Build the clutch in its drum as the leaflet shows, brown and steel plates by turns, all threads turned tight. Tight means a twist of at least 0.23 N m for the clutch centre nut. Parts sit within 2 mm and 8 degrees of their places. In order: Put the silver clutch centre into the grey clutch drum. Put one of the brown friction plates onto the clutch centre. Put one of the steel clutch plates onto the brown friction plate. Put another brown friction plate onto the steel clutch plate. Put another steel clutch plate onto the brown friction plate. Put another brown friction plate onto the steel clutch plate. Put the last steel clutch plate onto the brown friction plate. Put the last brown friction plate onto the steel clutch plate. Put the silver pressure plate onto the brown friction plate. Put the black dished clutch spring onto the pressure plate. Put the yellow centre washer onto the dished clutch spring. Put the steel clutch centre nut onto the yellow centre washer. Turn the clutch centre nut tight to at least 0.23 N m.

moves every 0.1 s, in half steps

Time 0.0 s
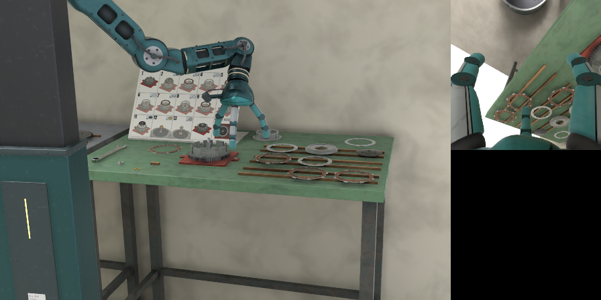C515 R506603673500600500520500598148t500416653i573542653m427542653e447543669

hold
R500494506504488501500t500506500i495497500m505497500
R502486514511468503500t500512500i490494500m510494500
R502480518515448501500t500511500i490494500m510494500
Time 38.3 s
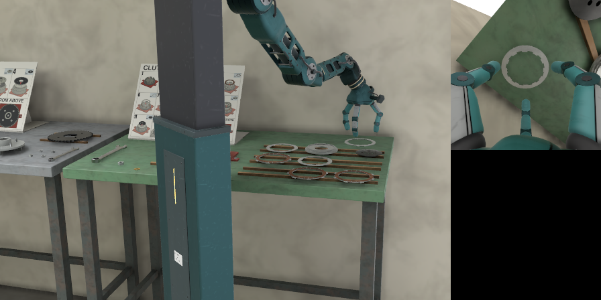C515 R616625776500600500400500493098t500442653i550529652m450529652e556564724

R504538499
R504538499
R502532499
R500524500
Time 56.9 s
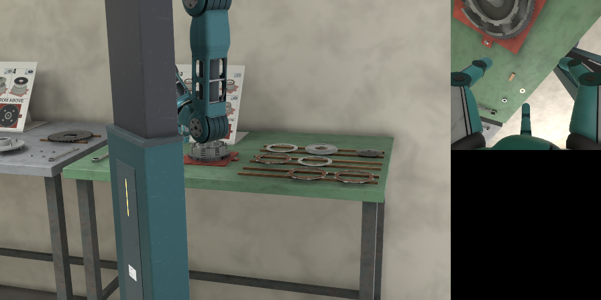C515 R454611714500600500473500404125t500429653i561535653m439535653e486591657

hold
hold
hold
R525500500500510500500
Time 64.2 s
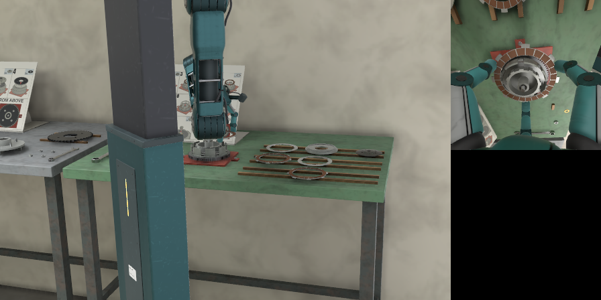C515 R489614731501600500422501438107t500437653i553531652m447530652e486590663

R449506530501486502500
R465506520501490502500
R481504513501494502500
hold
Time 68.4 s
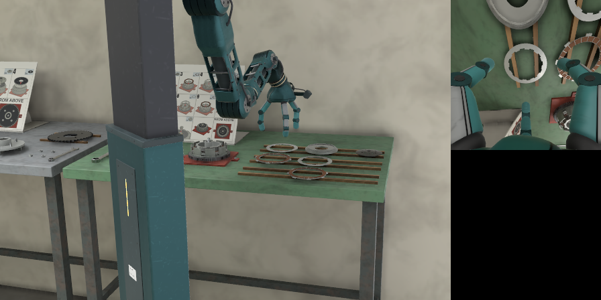C515 R545618757499600500420499440119t500432653i559534653m442534653e504582690

R508540504
R498528501
R498512501499500498500
hold
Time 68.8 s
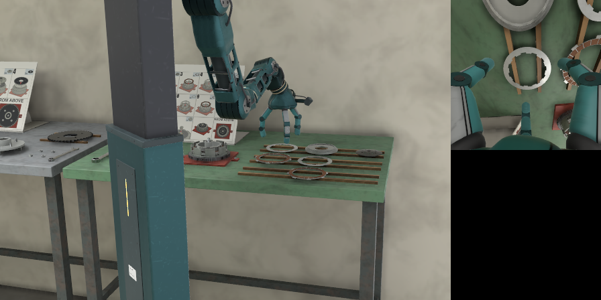C515 R545623757500600500420500441120t500432653i559534652m441534653e503582689

hold
R499504498
R499524496
R496546495
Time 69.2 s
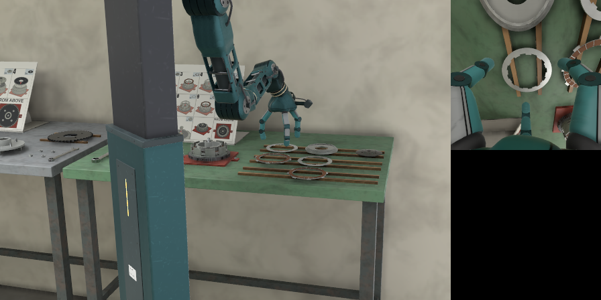C515 R545627757500600500420500441120t500432653i559534652m441534653e503583689

R497548497
R500538500
R500522500
Rt500505500i498499500m502499500
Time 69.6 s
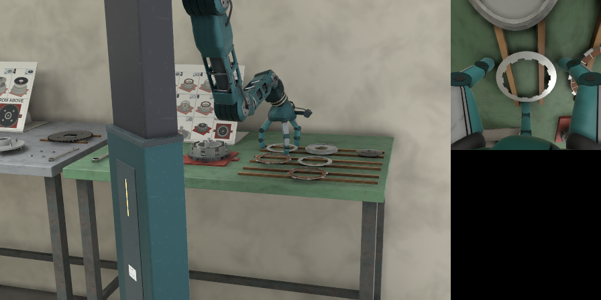C515 R545633756500600500420500441120t500432653i559534652m441534653e502583687

Rt500510500i493496500m507496500
Rt500507500i499499500m501500500
Rt500502500i495497501m505497501
Rt500504500i491495501m509495501
hold
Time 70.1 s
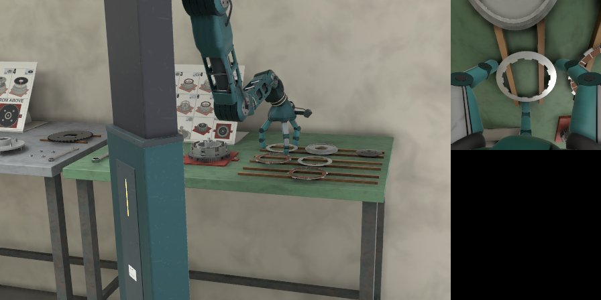C515 R545633756500600500420500441109t500439653i555532653m445532653e502583687

Rt500505500i491495500m509495500
Rt500505500i492495500m508495500
Rt500506500
Rm508495500
R500500500500500500500
hold
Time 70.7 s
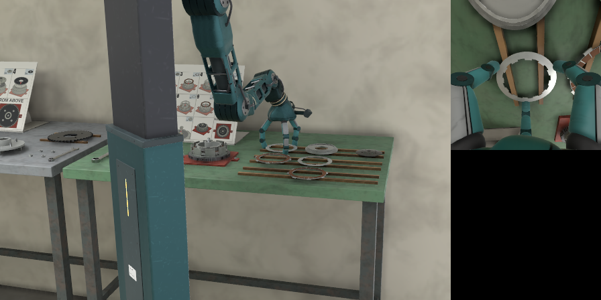C515 R545633756500600500420499441103t500441653i552530653m448530653e502583687

hold
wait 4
R500498500
R500496500
R500492500
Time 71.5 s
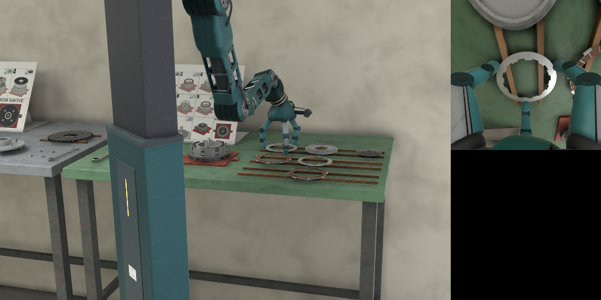C515 R545633756500600500420500441102t500441653i552530653m448530653e502583687

R500488500
R500472500
R498454501
R484432495500502500500
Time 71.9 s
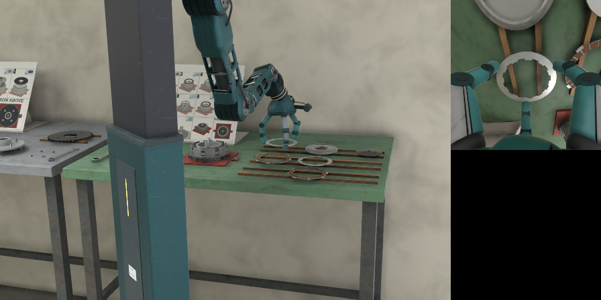C515 R545627756500600500419500441102t500441653i552530653m448530653e503583688

R460424488
R429442475500504500500
R404468464
R390486460498504501500
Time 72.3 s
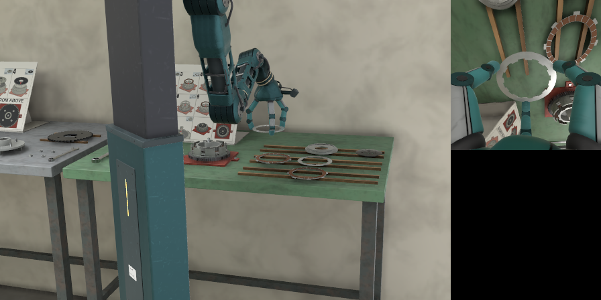C515 R531614752500600501418501442102t500441653i552530653m448530653e497585684

R388496461498504501500
R391502462498504501500i493495500m507494500
R391502462499504503500i493495500m507494500
R395502463499504503500i493495500m507494500
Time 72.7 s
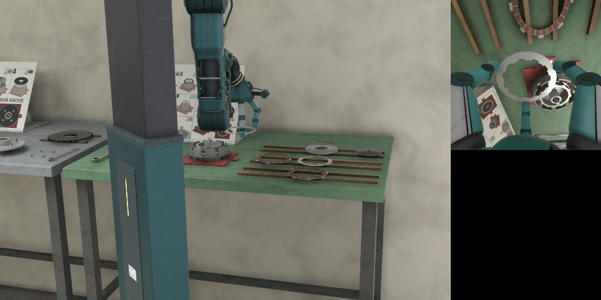C515 R506614743501600501416501445102t500441653i552530653m448530653e488588676

R405502466498504501500i493495500m507494500
R419504470498504501500i494495500m507494500
R433504476i494495500m507494500
R450506483i494495500m507494500
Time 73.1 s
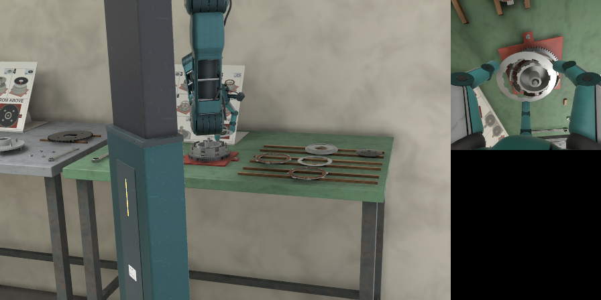C515 R488614737501600500415501447102t500441653i552530653m448530653e484589671

R465508489i494495500m507494500
R481506494i494495500m507494500
R493502498501502502500i494494500m507494500
R500500500i494494500m507494500
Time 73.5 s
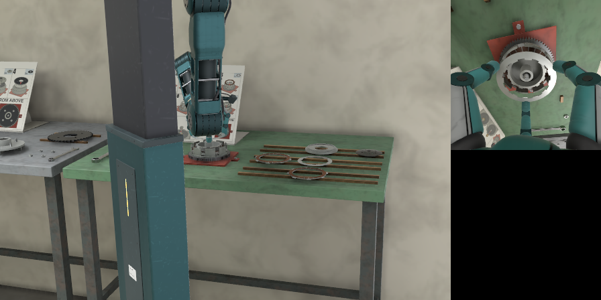C515 R483615735500600500415500448102t500441653i552530653m448530653e483589670

Ri494494500m507494500
Ri494494500m507494500
R502502499i494494500m507494500
R502508499500498500500i494494500m507493500
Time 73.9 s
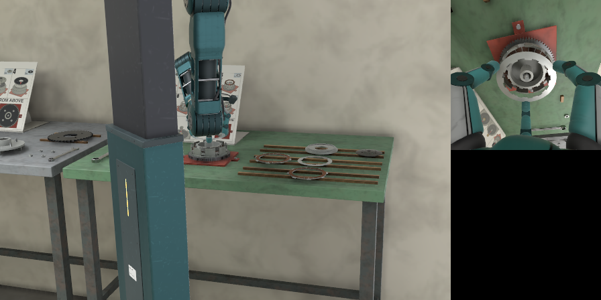C515 R484616735500600501415500448102t500441653i552530653m448530653e483589670

R500524500i494494500m507493500
R500532500i494494500m506493500
R499522498i494494500m506493500
R500508500i494494500m506493500
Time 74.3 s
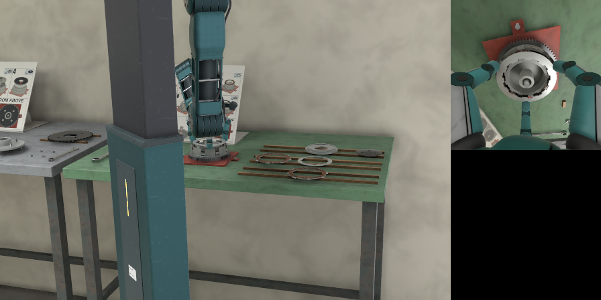C515 R484621735500600500415500447102t500441653i552530653m448530653e484590667

Rt500506500i494494500m506493500
Ri494494500m506493500
Rt500505500i496496500m505495500
Rt500502500i499499500m502498500
Rt500499500i501500500m499500500
Rt500498500m499501500
Rt500498500i501501500m498501500
Rt500497500i502501500m498501500
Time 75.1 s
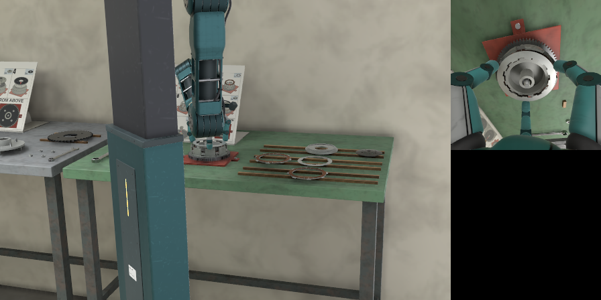C515 R484621735500600500415500447106t500439653i553531653m446531652e484590667

Rt500494500i505503500m495503500
Rt500489500i510506500m491505500
Rt500487500i512507500m488507500
Rt500482500i515509500m485508500
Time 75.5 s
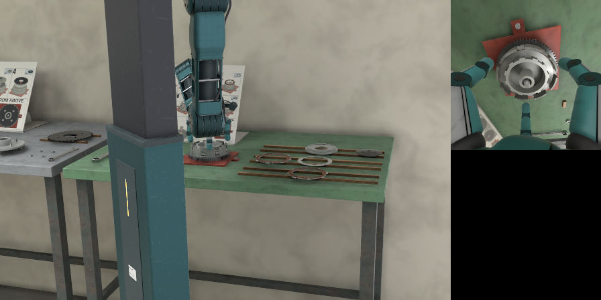C515 R484621735500600501415500447127t500428653i563536653m437536653e484590667

Rt500490501
Rt500495500
Rt500497499
hold
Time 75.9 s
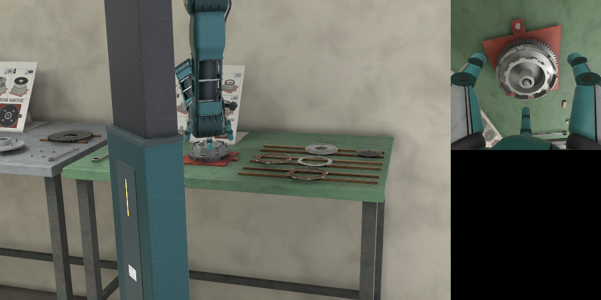C515 R484621735500600500415500447148t500417653i573542653m427542653e484590667

R503492497t500508500i496498500m504498500
R510470492500504500500t500513500i491495500m509495500
R527458480499510498500i490494500m510494500
R560464459499514498500t500500501i499499500m501499500
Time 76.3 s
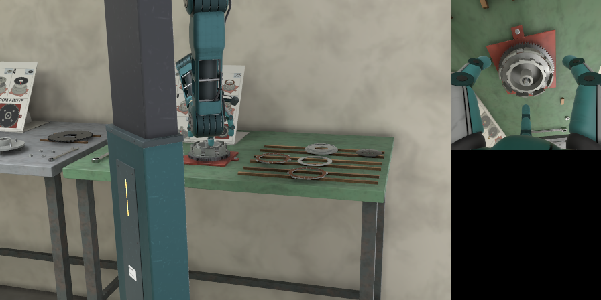C515 R486615733500600501413501450131t500427653i565537653m435537653e484590668

R589478439498518501500t500506502i490494503m510494503
R602488426498526501500t500498500i498499500m502499500
R603496424500534500500t500500499i499499499
R606500425499540498500t500499498i504502498m496502498
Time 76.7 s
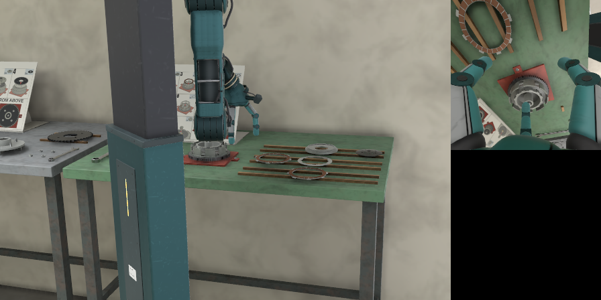C515 R507612718499600501405499468125t500427653i561535654m439535654e487591657

R606500427499542498500t500510501i489494501m511494501
R606502427497542499500t500500499i501500499m499501499
R606502425497542497500t500499499i501501499m499501499
R606500425499542496500t500496499
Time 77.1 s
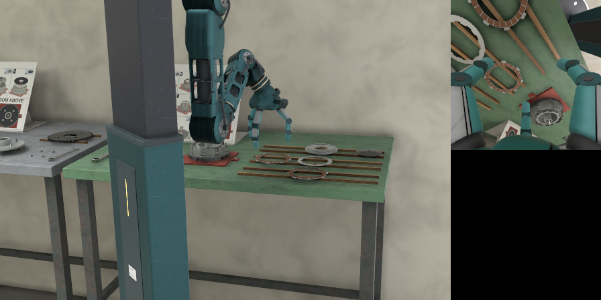C515 R530612702499600500400499499122t500430653i560534653m440534653e486591654

R606502425499540498500
R603506428499534498500
R591514438497528497500
R569530454497520497500
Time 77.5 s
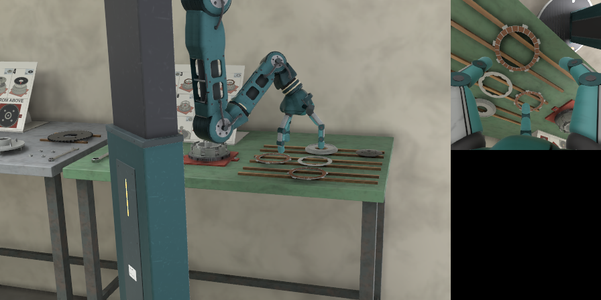C515 R551614687499600500403499525126t500428652i561536652m439535652e490591658

R543542471499512498500
R519544487499506498500
R503536497
R500520500
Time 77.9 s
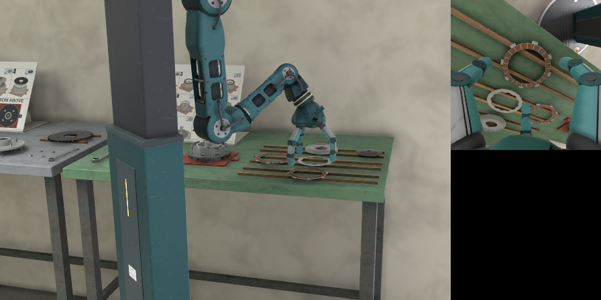C515 R557622683499600500405500530126t500428652i562536652m439535652e489591657

hold
hold
R499514496
R496530493500502500500
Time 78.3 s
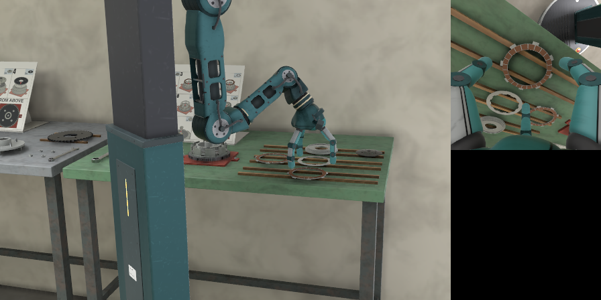C515 R557624683500600500405500530126t500428652i562536652m439535652e488591656

R495538491500504500500
R497538491
R499532496
R500522500
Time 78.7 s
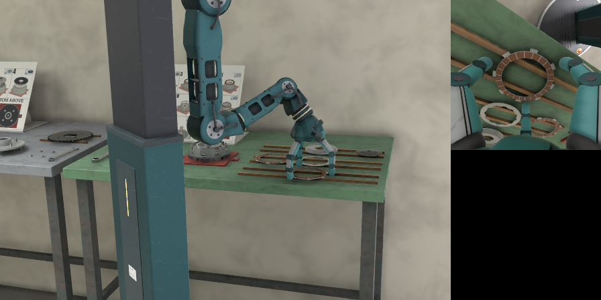C515 R556632681500600500405500532126t500428652i562536652m439535652e485591654

R500512500
Rt500505500i497499500m503499500
Rt500510500i493496500m508496500
Rt500513500i489494500m511494500
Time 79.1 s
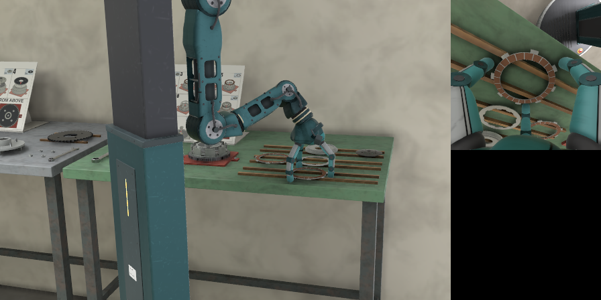C515 R556633681500600500405500532120t500433652i560535652m440535652e484591654

Rt500509500i489494500m511494500
Rt500505500i495497500m505497500
Rt500495501i496498501m504497501
Rt500499501i491495501m509495501
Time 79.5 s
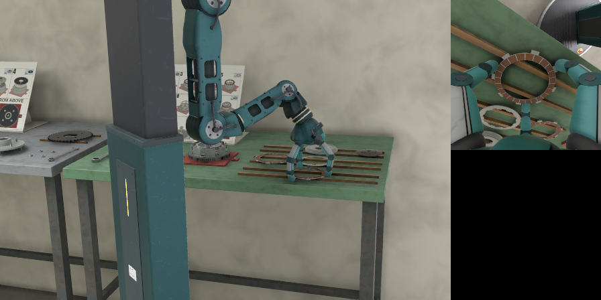C515 R556633681500600500405500532109t500438653i555532652m445532652e484591654

Rt500504501i487492501m513492501
hold
R500500500t500505500m513493500
R500498500
R500494500
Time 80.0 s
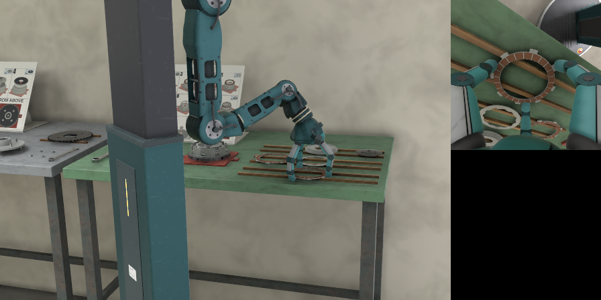C515 R556633681500600500405500532107t500437653i554531652m447531652e484591654

R500488500
R500472500
R499454503500498500500
R487432511500486500500
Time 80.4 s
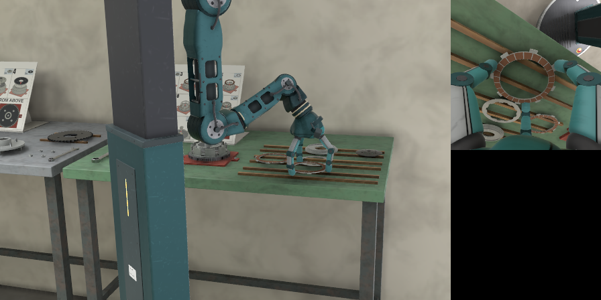C515 R556627681500600500405500531107t500437653i554531652m447531652e486591655

R470422523500470500500
R444440542500460500500
R420466558500456500500
R406486567499454503500
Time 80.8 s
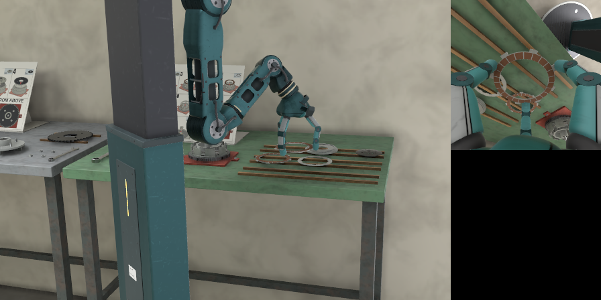C515 R545614690501600500400501504107t500437653i554531652m447531652e484591653

R403496570501452502500
R405502569501452502500
R405502569501454502500
R405502569501454504500
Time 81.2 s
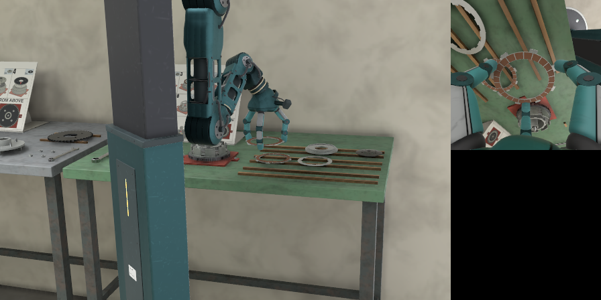C515 R524614705502600499405501469107t500437653i554531652m447531652e484590648

R405502569501454504500
R405502569501454502500
R405502569501454502500
R410502566501456504500
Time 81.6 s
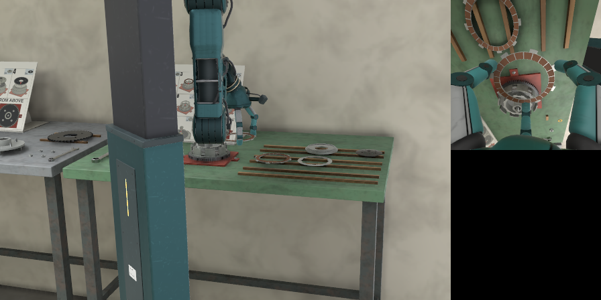C515 R504614720502600499421501439107t500437653i554531652m447531652e487591653

R417502561501460504500i488492500
R429502553501466502500i488492500
R440504543501470502500i488492500
R456506531501478502500i488492500
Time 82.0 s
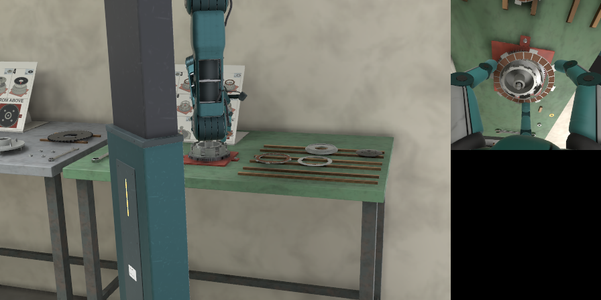C515 R488614731501600499440500420107t500437653i554531652m447531652e486590662

R471508522501484502500i488492500
R485504511i488492500
Ri488492500
R500500500
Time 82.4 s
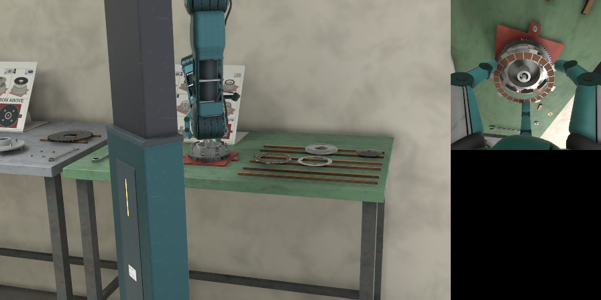C515 R484615734501600499446500416107t500437653i554531652m447531652e486590664

hold
hold
R500504500
R498510501
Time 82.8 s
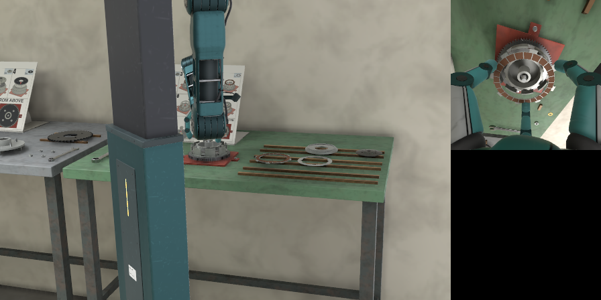C515 R484616734500600500446500416107t500437653i554531652m447531652e486590663

R498524501
R500532500
R500522500i489492500m511493500
R502508499
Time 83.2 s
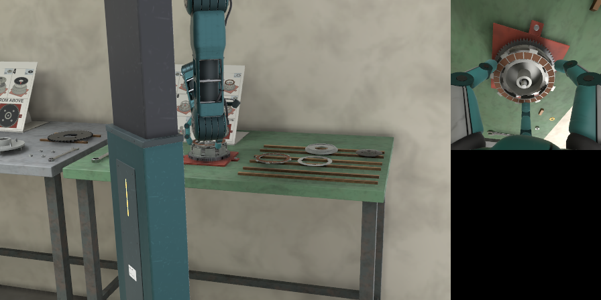C515 R484621734500600500446500416107t500437653i554531652m447531652e486591661

hold
R500500500i489492500m511493500
Rt500503500i491494500m509494500
Rt500501500i497498500m503498500
Rt500499500i501500500m499500500
Rt500499500i501501500m499501500
Rt500498500i501501500m499501500
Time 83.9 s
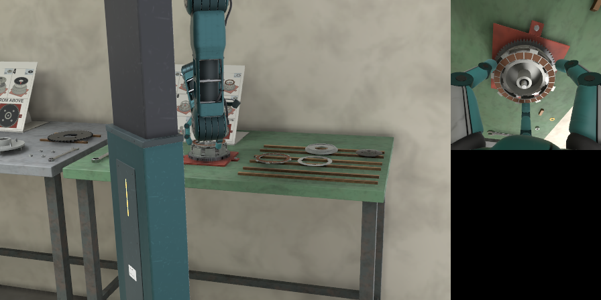C515 R484621734500600500446500416111t500436653i556532652m445532652e486591661

Rt500497500i502501500m498501500
Rt500494500i505503500m495503500
Rt500490500i509505500m490506500
Rt500485499i511506500m487508500
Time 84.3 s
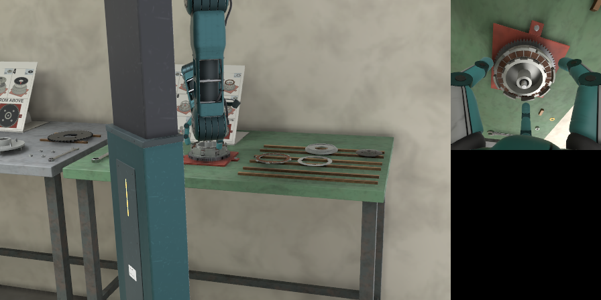C515 R484621734500600500446500416127t500427653i562536653m438536652e486591661

Rt500487500i510506501m487508500
Ri508504500m493504500
Rt500497500i505503500m497502500
R502496499500502500500t500507500i497498500m504498500
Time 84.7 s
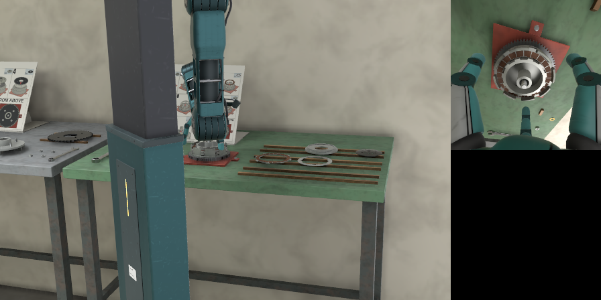C515 R484621734500600500446500416148t500417653i572542653m428542652e486591661

R508476497500508500500t500515499i491495500m509495500
R523458494500516500500t500512499i490494500m510494500
R559462487500528500500t500506500
R592474480500540500500t500501502i493496502m508495502
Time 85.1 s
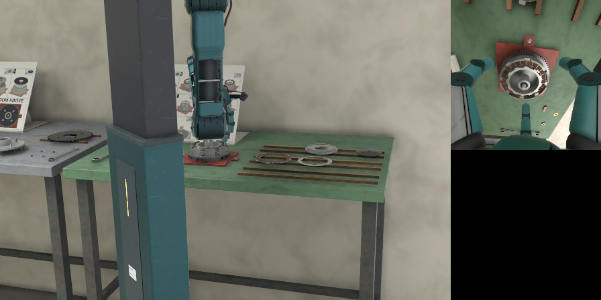C515 R493614732500600500433500426124t500430653i561535653m438536653e486590663

R612486476500548500500t500494500i499500500m502499500
R620494473499550498500t500499499i498499499m502499499
R623500472499550498500t500502499
R622502473499550498500t500506500i496497500m505497500
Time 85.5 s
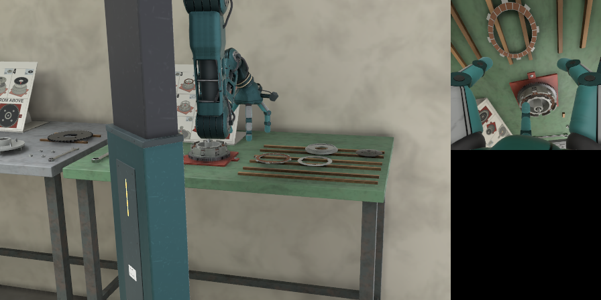C515 R519612726499600500410499456120t500430653i558534653m442534652e489590664

R622500473499550498500t500516501i482490501m518489501
R622500473499550498500t500501500i501501500m499501500
R623502472499550498500
R622502473499550498500
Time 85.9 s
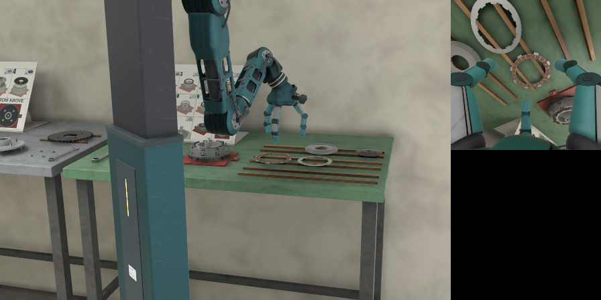C515 R545612720499600501400499492115t500433653i557533653m444532653e496589670

R616504474499548498500
R604512478499544496500
R578528483499534496500
R551542489499524498500
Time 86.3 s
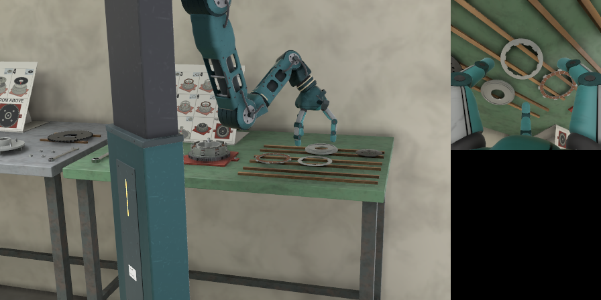C515 R565617715499600500402499521119t500432653i559534653m441534652e506586676

R523544494499514498500
R506536498
R500522500
hold
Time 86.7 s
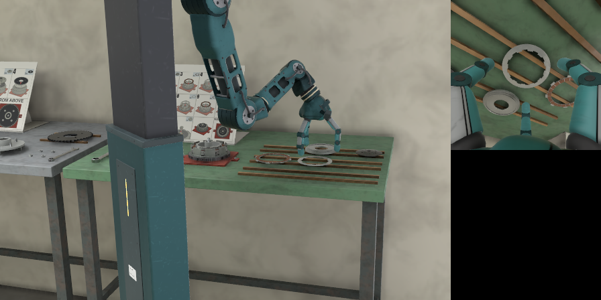C515 R567623715500600500403500525119t500432653i559534653m441534652e506586675

hold
R500504500
R501524496500496500500
R500544494500492500500
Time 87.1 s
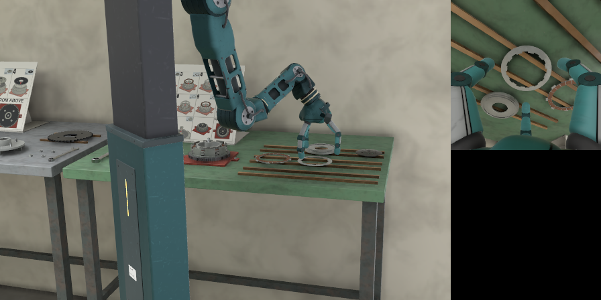C515 R567627714500600500403500523119t500432653i559534653m441534652e505587674

R500546494500492500500
R501538497
R500522500
Rt500503500i498499500m503498500
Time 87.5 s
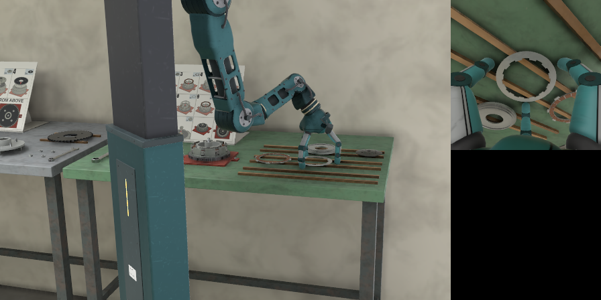C515 R567633714500600500402500520119t500432653i559534652m441534652e504587672

Rt500508500i493496500m508496500
R500502500t500507500i499499500m501499500
Rt500503500i494497501m506497501
Rt500505500i490494501m509495501
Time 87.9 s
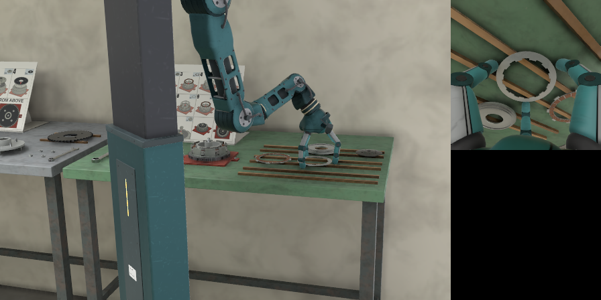C515 R567633714500600500402500520110t500439653i557533652m445532652e504587672

Rt500504500
Rt500505500i490494500m509495500
R500500500t500505500m509495500
R500498500t500506500i492495500
R500496500
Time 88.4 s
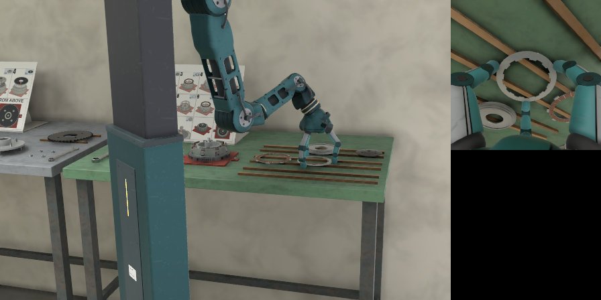C515 R567633714500600500402500521103t500440653i552530652m449530653e504588672

R500488500
R500468500m508495500
R496446501500496500500m508495500
R477428508500486500500
